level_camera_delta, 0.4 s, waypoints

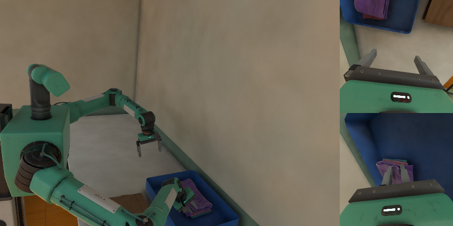R 203 827 995, 59 75 29, -68 66 -32, 23. L -43 669 1246, 15 99 7, -90 17 -41, 110. Base. Camera 889, 3 32 95, 99 -11 0

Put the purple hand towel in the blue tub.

R503496504500501500500 L500500500 B500500500
